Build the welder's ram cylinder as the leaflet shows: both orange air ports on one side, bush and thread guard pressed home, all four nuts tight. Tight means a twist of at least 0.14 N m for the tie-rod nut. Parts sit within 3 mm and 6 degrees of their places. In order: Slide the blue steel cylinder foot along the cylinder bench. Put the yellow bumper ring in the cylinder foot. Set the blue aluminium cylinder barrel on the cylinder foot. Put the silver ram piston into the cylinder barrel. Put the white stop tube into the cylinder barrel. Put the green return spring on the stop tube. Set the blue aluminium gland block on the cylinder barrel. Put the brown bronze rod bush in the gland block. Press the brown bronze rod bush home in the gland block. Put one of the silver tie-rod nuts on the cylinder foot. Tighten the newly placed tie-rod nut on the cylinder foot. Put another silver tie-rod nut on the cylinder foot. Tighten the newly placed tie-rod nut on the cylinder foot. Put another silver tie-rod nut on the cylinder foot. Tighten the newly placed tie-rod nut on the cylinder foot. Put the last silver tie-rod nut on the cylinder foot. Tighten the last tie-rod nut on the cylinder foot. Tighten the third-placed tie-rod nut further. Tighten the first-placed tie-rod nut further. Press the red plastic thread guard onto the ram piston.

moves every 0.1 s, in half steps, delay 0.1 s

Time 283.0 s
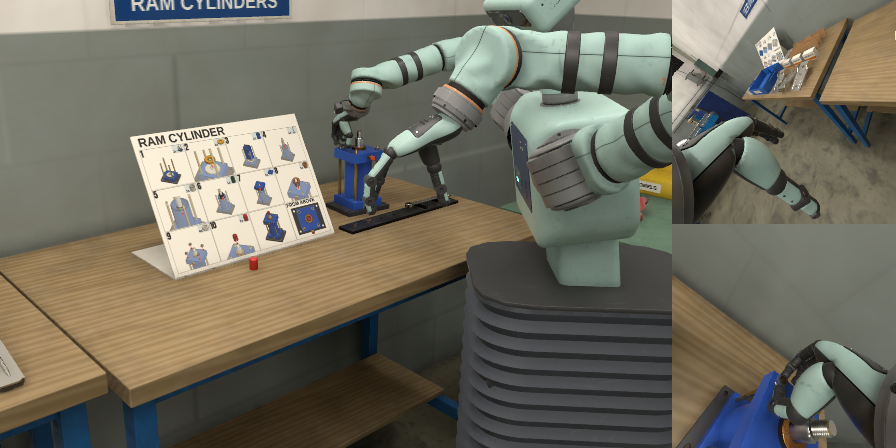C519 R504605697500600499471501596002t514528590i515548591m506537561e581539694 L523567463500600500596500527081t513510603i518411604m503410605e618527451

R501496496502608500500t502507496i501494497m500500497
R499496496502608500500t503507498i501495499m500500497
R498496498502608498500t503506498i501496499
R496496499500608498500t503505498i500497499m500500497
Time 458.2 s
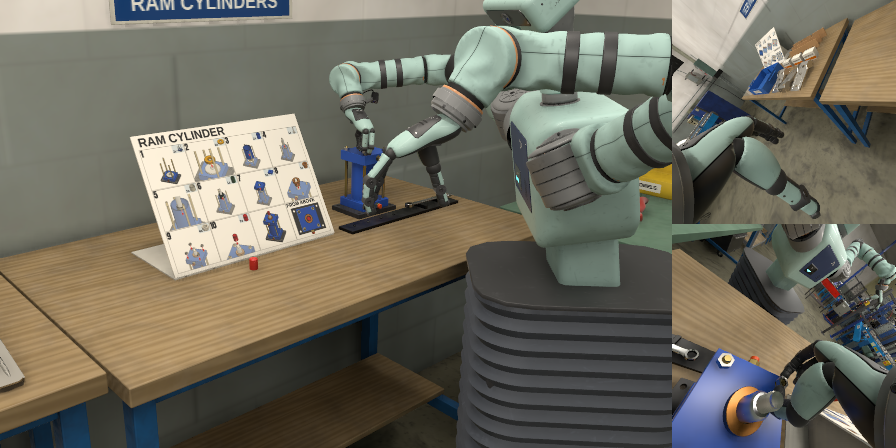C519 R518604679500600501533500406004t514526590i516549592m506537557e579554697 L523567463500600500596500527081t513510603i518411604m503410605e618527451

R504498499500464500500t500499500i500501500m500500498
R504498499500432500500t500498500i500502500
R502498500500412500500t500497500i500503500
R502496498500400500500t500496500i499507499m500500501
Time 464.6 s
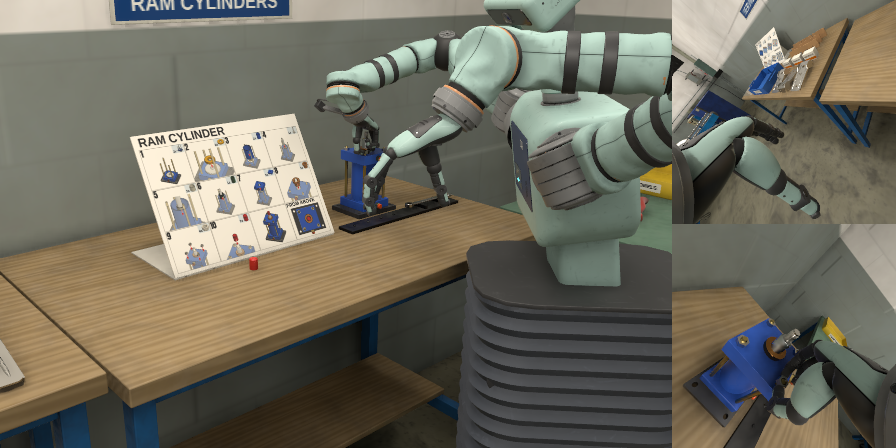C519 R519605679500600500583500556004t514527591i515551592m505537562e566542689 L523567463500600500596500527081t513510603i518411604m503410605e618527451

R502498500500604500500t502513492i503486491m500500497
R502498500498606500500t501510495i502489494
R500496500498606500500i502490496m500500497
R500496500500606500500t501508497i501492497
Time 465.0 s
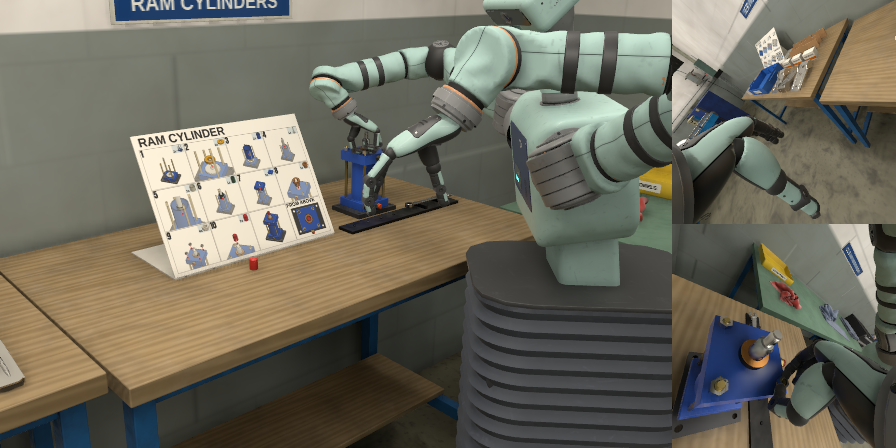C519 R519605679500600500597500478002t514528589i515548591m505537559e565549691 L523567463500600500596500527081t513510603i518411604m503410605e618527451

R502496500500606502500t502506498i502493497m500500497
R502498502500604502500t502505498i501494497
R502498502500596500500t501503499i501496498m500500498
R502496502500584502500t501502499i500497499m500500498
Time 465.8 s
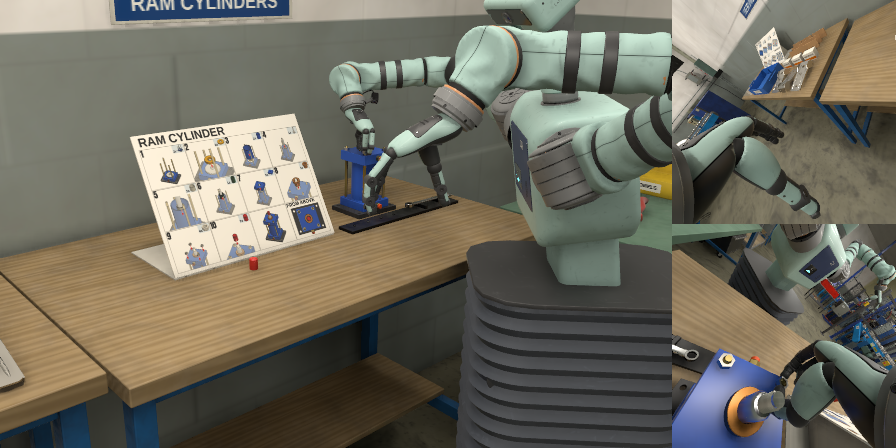C519 R518605679501600500533500406004t514526590i515549592m505537555e579555697 L523567463500600500596500527081t513510603i518411604m503410605e618527451

Rm500500502
Rt500500499i500499500m500500499
R504498499500494500500t500499500i500500501
R504498499500464500500t500498500i500501500m500500498
R502498500500432500500t500498500i500502500
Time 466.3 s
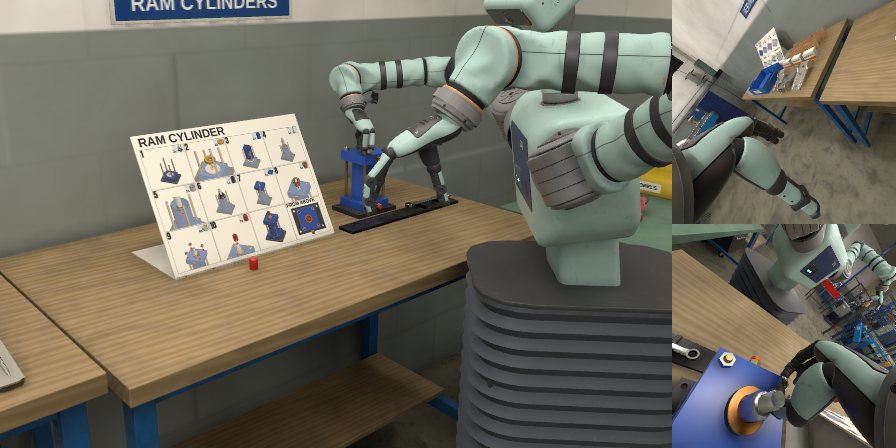C519 R518605679500600500538500408005t514526590i515550592m505537556e577555697 L523567463500600500596500527081t513510603i518411604m503410605e618527451

R502498498500410500500t500497500i500503499
R502496498500400500500t499496500i499506499m500500501
R502496498500398500500t500498500i499506499m500500504
R504496497502396500500i499504500m500500505
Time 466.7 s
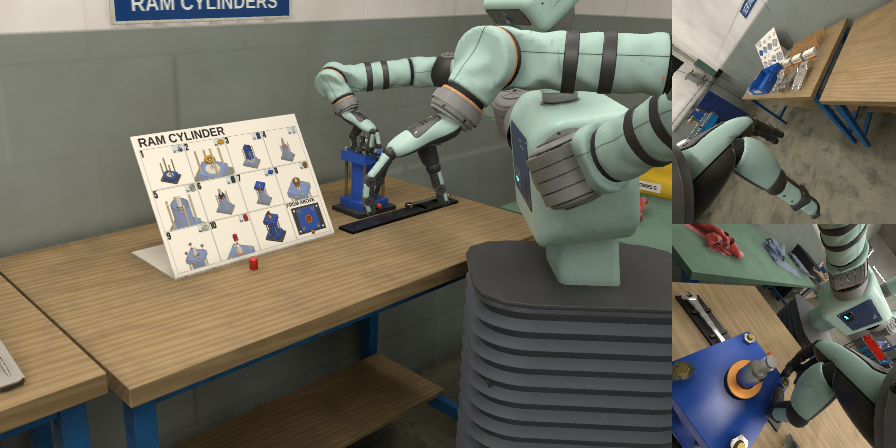C519 R518605679500600499588500453011t514522590i515554591m505537555e567552692 L523567463500600500596500527081t513510603i518411604m503410605e618527451

R506496497502396500500i500501500m500500505
R504496499502396500500t500501500m500500504
R502496502502396500500
R504496501500398500500
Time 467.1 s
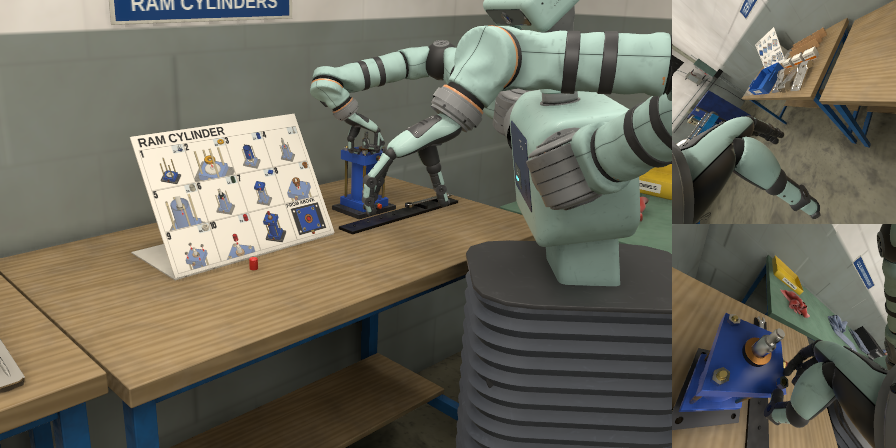C519 R519605679499600500595501530012t514522590i514557591m505536561e565544689 L523567463500600500596500527081t513510603i518411604m503410605e618527451

R504498499500406500500
R502498500500420500500
R502496500500454500500
R502496500500486500500
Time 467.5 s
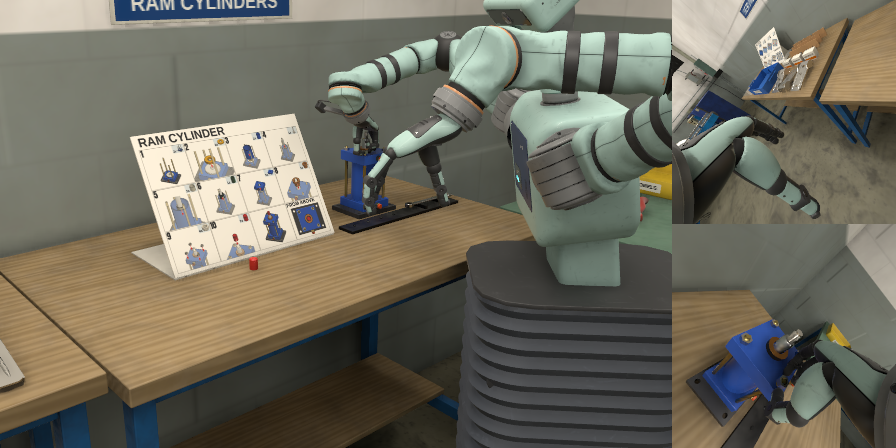C519 R519605679500600500557500582012t514522590i515557591m505537562e570541691 L523567463500600500596500527081t513510603i518411604m503410605e618527451

hold
hold
R502498502500492500500t500502500i500498500
R504498501500484500500t500504500i500495500
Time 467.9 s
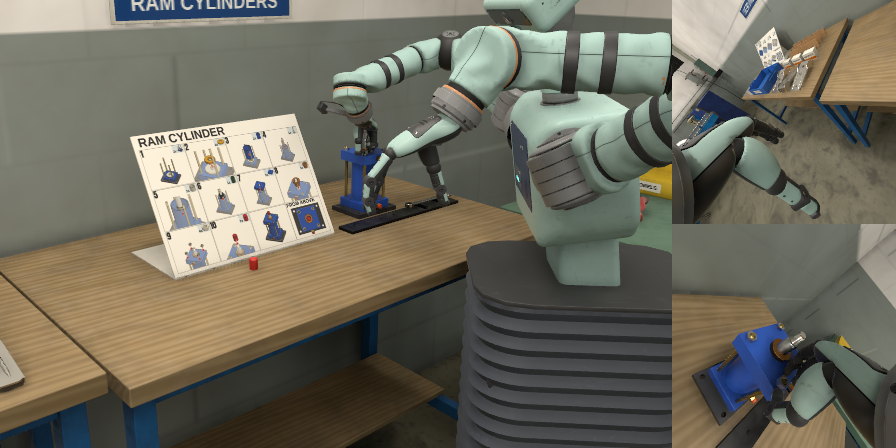C519 R519605679500600500555500584012t514522590i515557591m505537562e570541691 L523567463500600500596500527081t513510603i518411604m503410605e618527451

R504496499500488500500
R502496500500502500500t500503500i500495500
R502498500500536500500t500502500i500497500
R502498500500572500500t500502500
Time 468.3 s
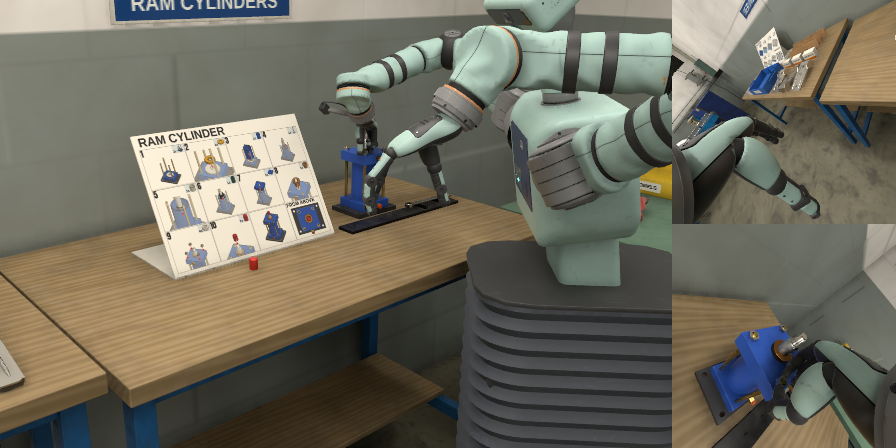C519 R519604679500600500553500585005t514526590i515551592m505537562e569541690 L523567463500600500596500527081t513510603i518411604m503410605e618527451

R500498498500592500500t500499499i500499499
R500498498500602500500t501506497i501493496m500500499
R502498500500606500500t502512493i503486492m500500497
R502498500500606500500t502515492i503485491
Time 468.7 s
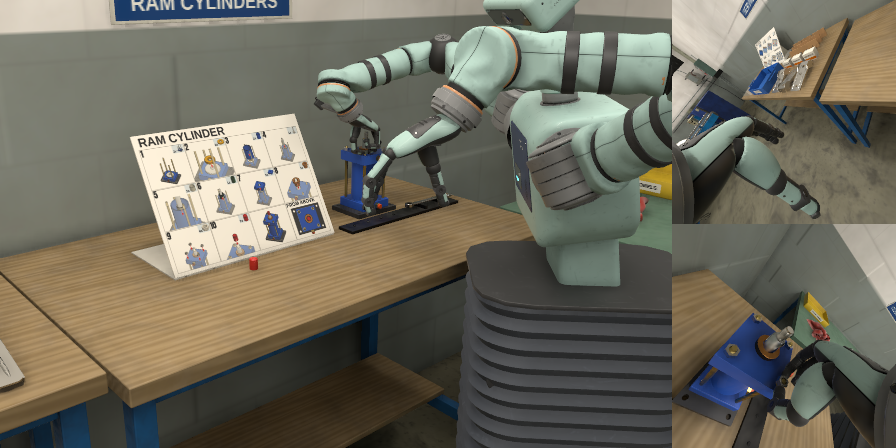C519 R519605679500600500596500528003t514527589i515550591m505536561e564546689 L523567463500600500596500527081t513510603i518411604m503410605e618527451

R502498500500604500500t502514493i503486492m500500497
R500496500500604500500t502512495i502488494m500500497
R500496500500606502500t503510496i502490496
R502498502500604502500t503509496i501491496m500500497
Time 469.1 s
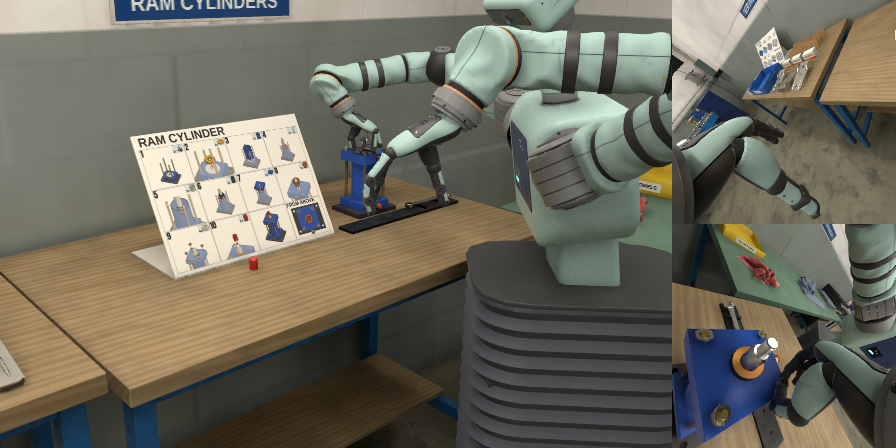C519 R518605679500600500586500450001t513528589i517548591m505537558e569554694 L523567463500600500596500527081t513510603i518411604m503410605e618527451

R502498502500598500500t503507497i500493497
R502498502500584500500t503504498i499495497m500500498
R502496500500550502500t503503499i500497499m500500498
Rt502502499i499498499m500501498
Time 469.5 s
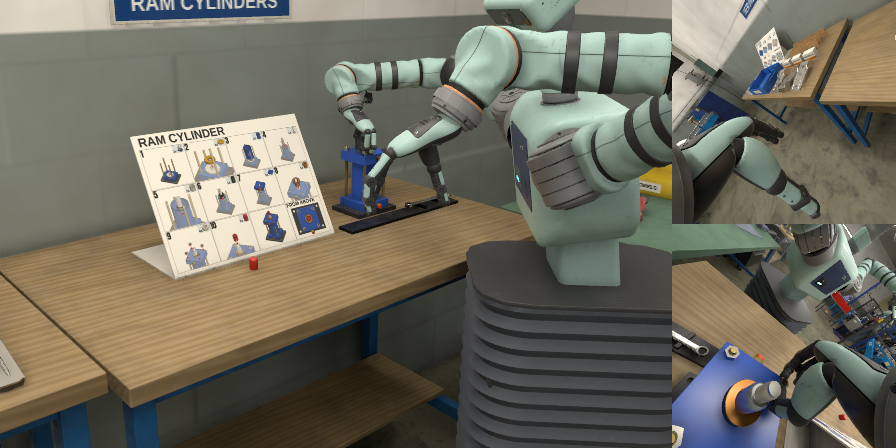C519 R518605679501600500536500407002t514527590i516548591m505537555e579556697 L523567463500600500596500527081t513510603i518411604m503410605e618527451

R500498500t502501500i500499500m500501499
Ri500499500m500500501
Rt501500500i500499500
Rt500501500i500499500m500500501
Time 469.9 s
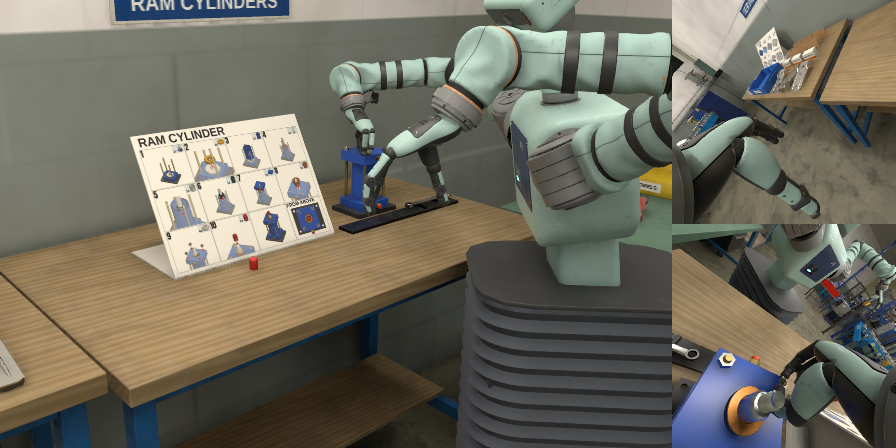C519 R518605679500600500533500406004t515526590i515549592m505537554e579556697 L523567463500600500596500527081t513510603i518411604m503410605e618527451

R502498502500494500500t499500500i500500499m500500499
R502498500500464500500t499499500i500501500
R502500500500432500500t500498500i500502500
R502500500500412500500t500497500i500502500
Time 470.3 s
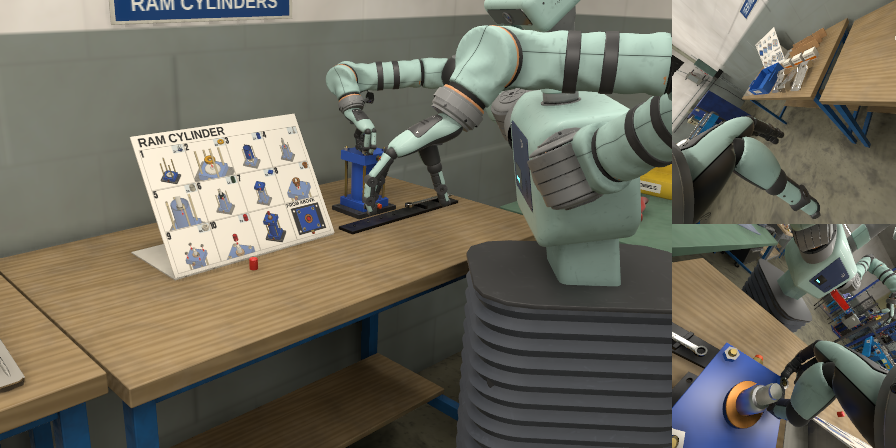C519 R518605679500600500557500418006t514526590i515551592m505537554e574556696 L523567463500600500596500527081t513510603i518411604m503410605e618527451

R504498497500400500500t499495500i499506499m500500501
R504496497500396500500t500497500i499506499m500500505
R504496499502396500500t500499500i499506500
R504496499502396500500i500502500m500500505
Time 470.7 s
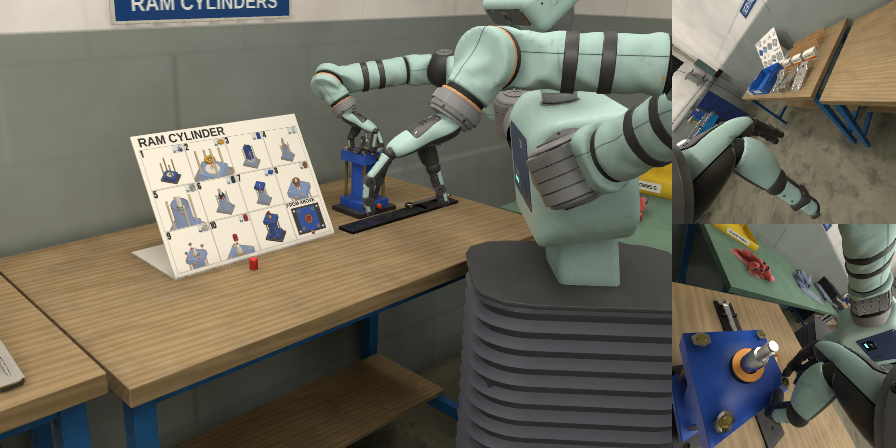C519 R519605679499600499598501481012t514522590i514557591m505537557e566550691 L523567463500600500596500527081t513510603i518411604m503410605e618527451

R504496499502396500500m500500504
R504496499502396500500i500499500m500500504
R502496500502398500500
R502498500500408500500
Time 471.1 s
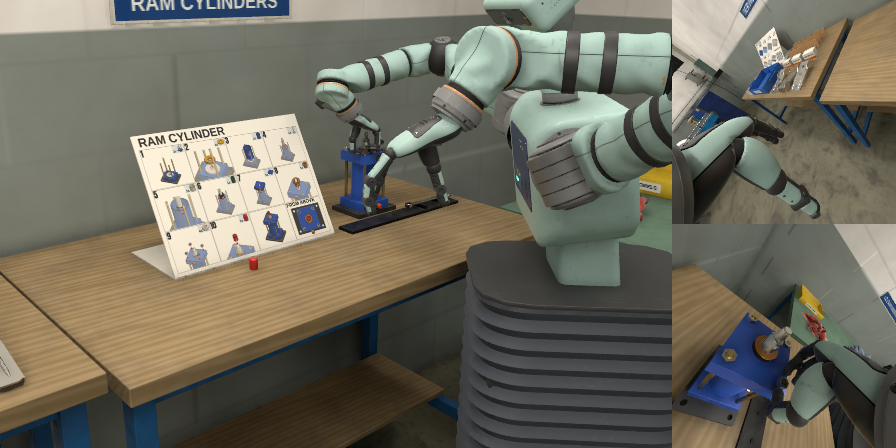C519 R519605679500600500582500557012t514522590i514557591m505537562e566543690 L523567463500600500596500527081t513510603i518411604m503410605e618527451

R504498501500422500500
R502496502500452500500
R502496500
hold
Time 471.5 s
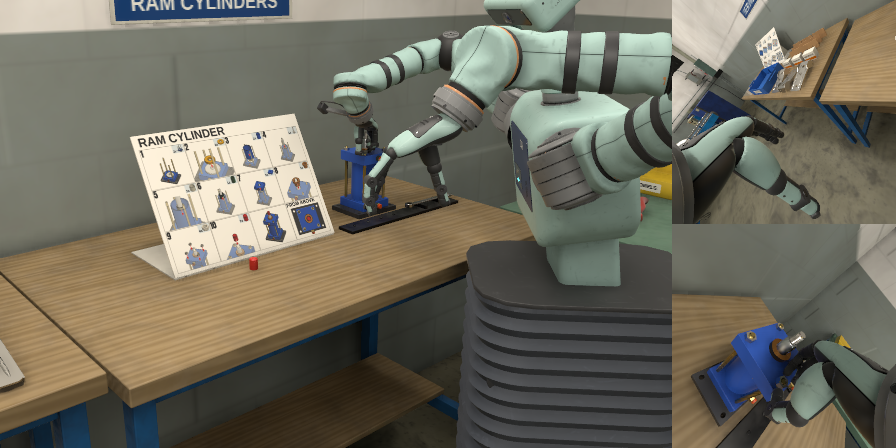C519 R519605679500600500555500584012t514522590i514557591m505537562e570542691 L523567463500600500596500527081t513510603i518411604m503410605e618527451

hold
R502498500500508500500t500504500i500496500
R502498500500512500500
R502498500500508500500i500495500
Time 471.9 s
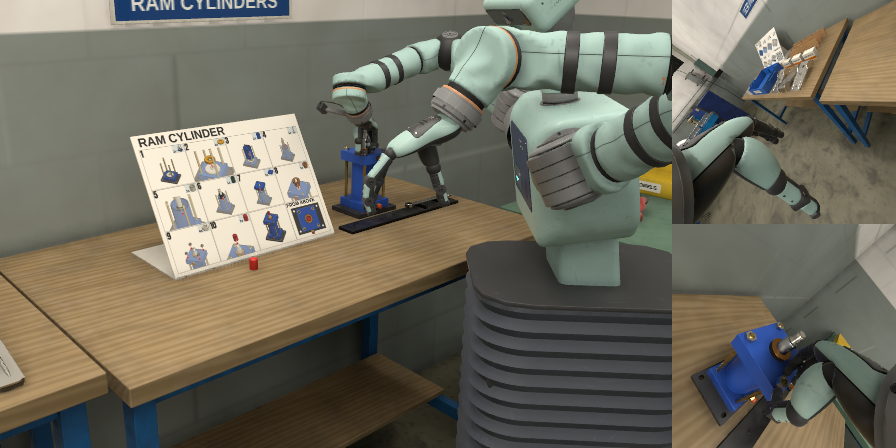C519 R519605679500600500559500581008t514525590i515554591m505537562e569542690 L523567463500600500596500527081t513510603i518411604m503410605e618527451

R502498500500510500500t500502500i500496500
R502496500500536500500t500502500
R502496500500566500500i500498500
R502498500500584500500t500502500e479506491
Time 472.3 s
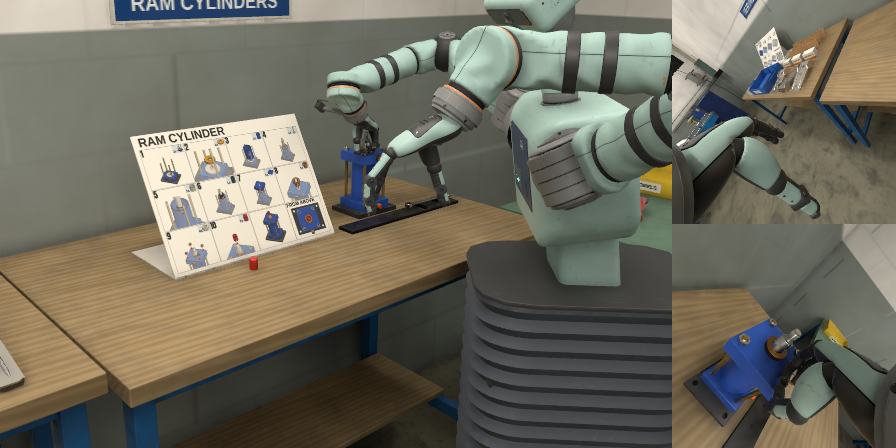C519 R519605679500600500579500561004t514527591i515551592m505537562e566543690 L523567463500600500596500527081t513510603i518411604m503410605e618527451

R502498500500594500500t501505497i501494497m500500499
R500498500500598500500t502511494i503488493m500500497
R502498500500600500500t502514492i503486491
R502498502500600500500t502511494i501489493m500500497
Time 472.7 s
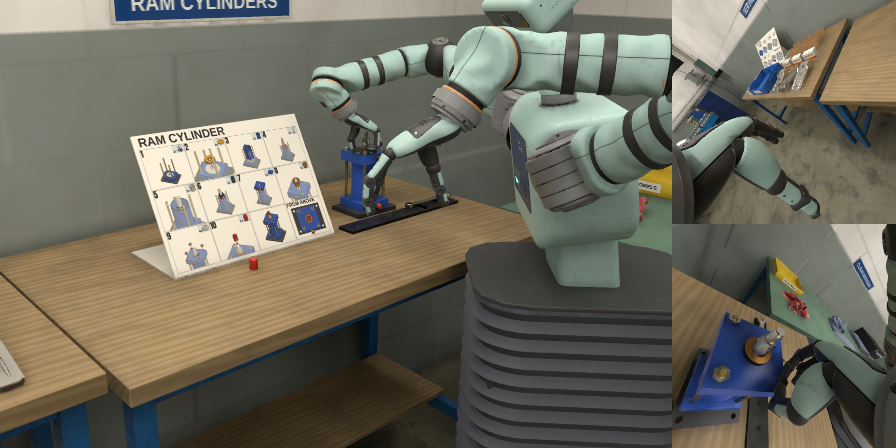C519 R519605679500600500600500491001t513529589i519548590m505537560e564547690 L523567463500600500596500527081t513510603i518411604m503410605e618527451

R502498502500598500500t503510495i498490495m500500497
R502496502500598502500t504508497i500492497
R502496502500598502500t503508497i501493498m500500497
R502498502500592502500t502506497i500494497
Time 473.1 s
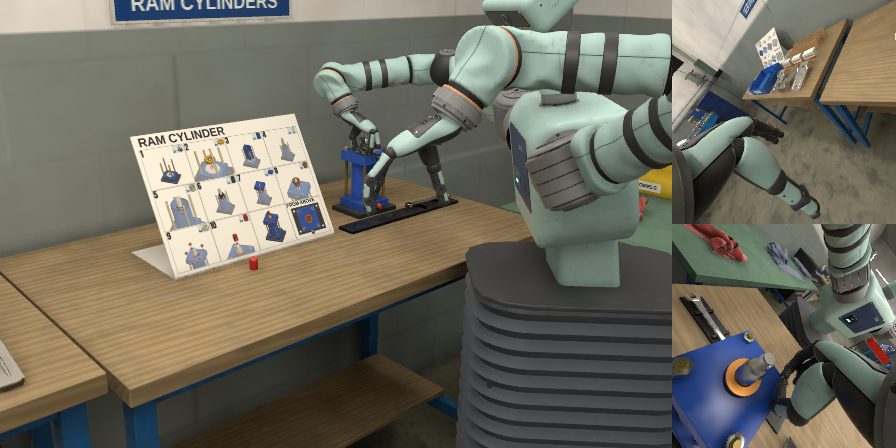C519 R518605679500600501567500425002t514528590i516548591m506537557e572554695 L523567463500600500596500527081t513510603i518411604m503410605e618527451

R502498502498578502500t502505498i500495498m500500498
R504498501498546502500t502503499i500497499m500500498
Rt501502499i500498499
R502498500t501501499
